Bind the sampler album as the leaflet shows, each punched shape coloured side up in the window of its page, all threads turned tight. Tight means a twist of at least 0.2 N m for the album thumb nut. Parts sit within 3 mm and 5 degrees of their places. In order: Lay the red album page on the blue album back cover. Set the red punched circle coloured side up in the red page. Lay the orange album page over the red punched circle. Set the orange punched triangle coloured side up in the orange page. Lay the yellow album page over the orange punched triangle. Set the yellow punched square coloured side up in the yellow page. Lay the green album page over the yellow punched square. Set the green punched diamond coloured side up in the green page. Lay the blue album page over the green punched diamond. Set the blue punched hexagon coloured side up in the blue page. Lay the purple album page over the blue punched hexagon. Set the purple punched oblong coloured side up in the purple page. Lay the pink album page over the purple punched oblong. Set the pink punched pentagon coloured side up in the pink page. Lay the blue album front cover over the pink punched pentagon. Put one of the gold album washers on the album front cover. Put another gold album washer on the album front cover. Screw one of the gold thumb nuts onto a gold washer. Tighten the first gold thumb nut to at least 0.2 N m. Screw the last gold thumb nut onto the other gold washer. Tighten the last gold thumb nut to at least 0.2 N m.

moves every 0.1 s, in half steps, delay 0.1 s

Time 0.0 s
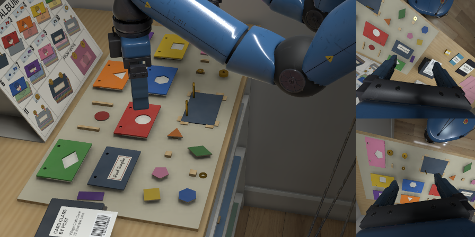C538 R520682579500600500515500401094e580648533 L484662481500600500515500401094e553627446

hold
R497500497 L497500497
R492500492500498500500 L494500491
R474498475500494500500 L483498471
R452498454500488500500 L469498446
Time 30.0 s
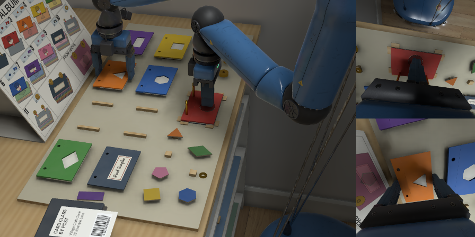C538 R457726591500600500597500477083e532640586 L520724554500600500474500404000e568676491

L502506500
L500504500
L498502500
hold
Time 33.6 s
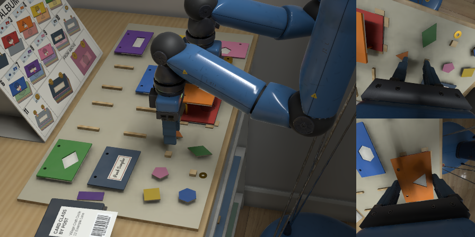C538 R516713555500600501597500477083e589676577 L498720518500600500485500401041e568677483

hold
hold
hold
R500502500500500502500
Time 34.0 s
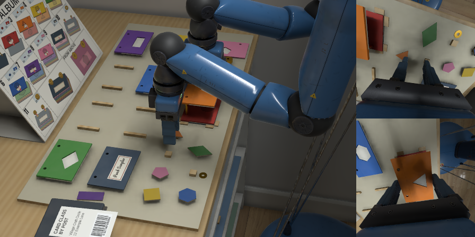C538 R517714554500600500597500477083e590676577 L498720518500600500485500401041e568677483

R500506500
R500508500
R500512500
R502518500
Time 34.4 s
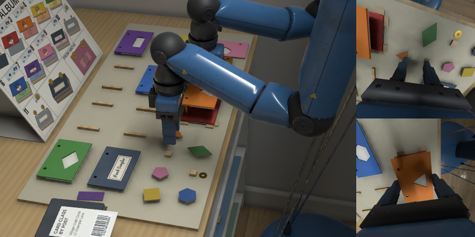C538 R517715554500600501597501477083e591676577 L498720518500600500485500401041e568677483

R502524500
R500530500
R500534500
R500530500
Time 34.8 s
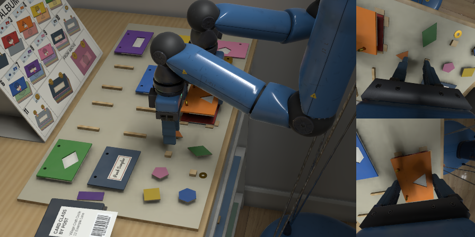C538 R517721554500600501597500477083e592676577 L498720518500600500485500401041e568677483

R500522500
R500512500
R500506500
hold
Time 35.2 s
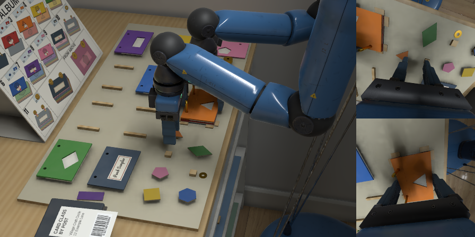C538 R517725554500600501597501477083e593677578 L498720518500600500485500401041e568677483

hold
hold
R500498500500500500511
hold
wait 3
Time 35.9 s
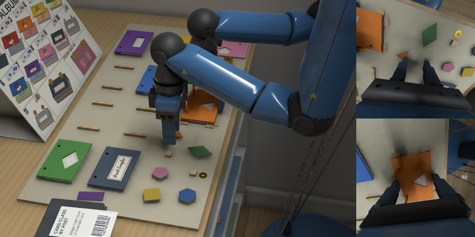C538 R517725554500600501597501477093e593677578 L498720518500600500485500401041e568677483

hold
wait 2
R500490500 L502500508
R501482504 L506500517
R496478517 L510500533
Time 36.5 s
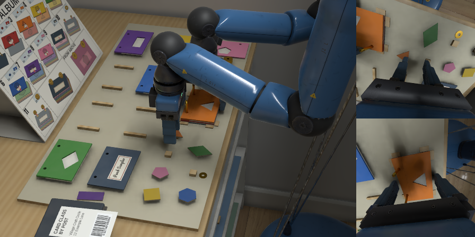C538 R517723555499600501597501477094e592677578 L498720520500600500485500401041e567677483

R490480537 L512500544
R482486572 L509502539
R475496604 L505504523
R469500624 L502502510
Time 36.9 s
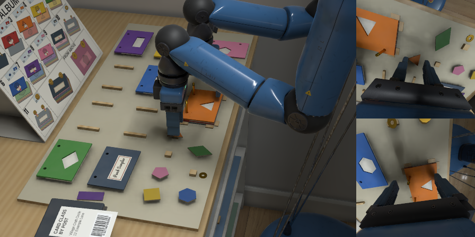C538 R513721570500600500597500477094e591676580 L500721527500600500485500401041e566677485

R467500631
R465498633 L500500500
R466500635
R466500635
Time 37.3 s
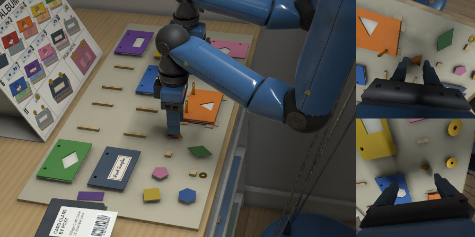C538 R506720595500600500597500477094e585675584 L500721528500600500485500401041e566677485

R467500633
R470498620
R474498600
R482498566
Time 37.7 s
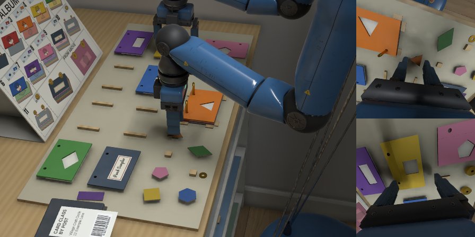C538 R499721622500600500597500477094e574671593 L500721528500600500485500401041e566677485

R491498533
R496498511
R499498502500500500500
R500500500
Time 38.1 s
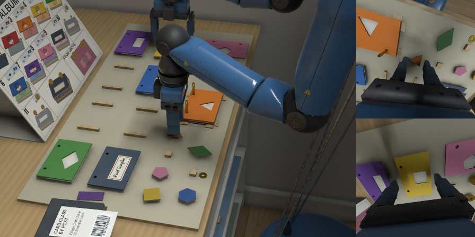C538 R497720629500600500597500477094e570669597 L500721528500600500485500401041e566677485

hold
hold
L500504502
L500512502
L500518500
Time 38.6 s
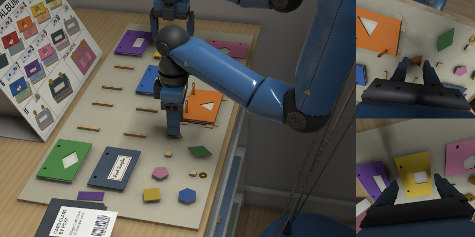C538 R497720629500600500597500477094e570669597 L500722528500600500485500401041e566677485

L500520500500500500496
L500516500
L502510500
hold
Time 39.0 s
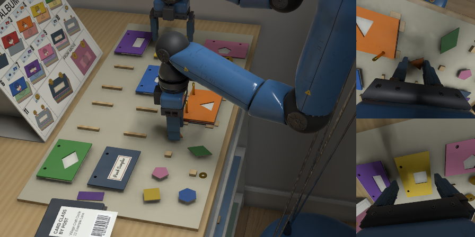C538 R497720629500600500597500477094e570669597 L500725528500600500485500401041e566677485

hold
L500498500500498500497
hold
hold
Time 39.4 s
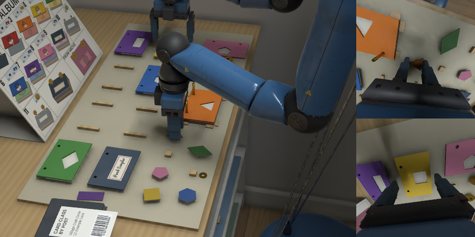C538 R497720629500600500597500477094e570669597 L500726528500600500486500401034e567677485

L500500500500500500496
hold
hold
hold
L500486500500502500496
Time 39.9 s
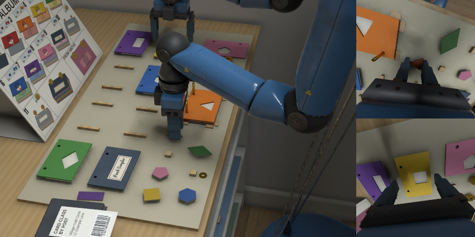C538 R497720629500600500597500477094e570669597 L500726528500600500486500401032e567677485

L502470501
L509450512500508500500
L520440526500516500500
L540456548500532500500
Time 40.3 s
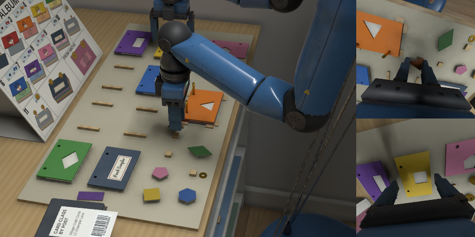C538 R497720628500600500597500477094e570669597 L501717530500600500481500402032e566677485

L557482569500546498500
L566496579500552498500
L568504581500554500500
L559522568500546500500
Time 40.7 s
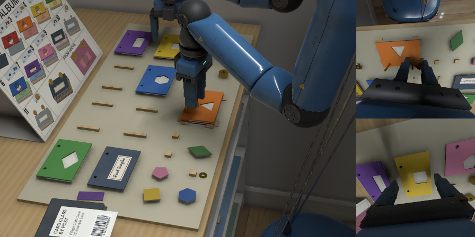C538 R497720629500600500597500477094e570669597 L515714547500600499445499416032e567676490

L543536552502534500500
L523536530502520500500
L509528510502508500500
L502514501
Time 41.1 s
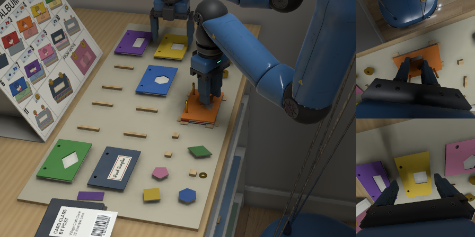C538 R497720629500600500597500477094e570669597 L521720555500600500432500427032e568676491

hold
L500500500
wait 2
R500506500 L498504500
R502512500 L498510500
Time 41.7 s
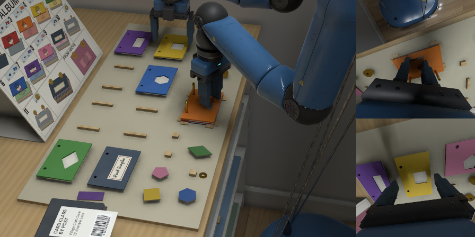C538 R497720629500600500597500477094e570669597 L521721555500600500432500427032e568676491

R502518500 L498510500
R500520500500500500494 L500510500
R500516500 L502508500
R500508500
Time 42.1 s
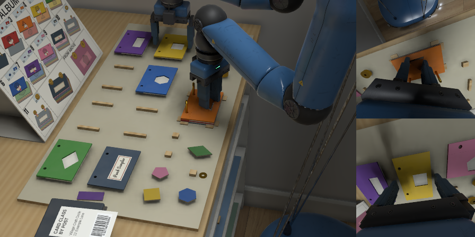C538 R497724628500600500597500477094e570669597 L521724555500600500432500427032e568676491

L500500500
hold
R500500500
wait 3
R500500500500500500497
hold
L500500500500500500510
